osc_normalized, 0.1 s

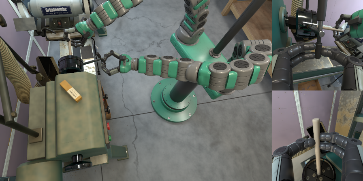R 867 -269 185, 81 -13 -57, -56 14 -82, 6, tips 0 -13 129, 12 11 131, -12 10 130. L 761 -90 186, 82 -55 -17, -51 -83 20, 8, tips 0 14 129, 12 -11 130, -12 -11 130. Camera 897 375 897, -28 -33 -90, -88 46 10

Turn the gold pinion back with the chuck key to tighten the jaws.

[0.007, 0.032, 0.000, 0.000, 0.000, 0.000, 1.00, 0.000, 0.000, 0.000, 0.000, 0.000, 0.000, 0.000, 0.000, 0.000, 0.000, 0.000, 0.000, 0.000, 0.000, 0.000, 1.00, 0.000, 0.000, 0.000, 0.000, 0.000, 0.000, 0.000, 0.000, 0.000]
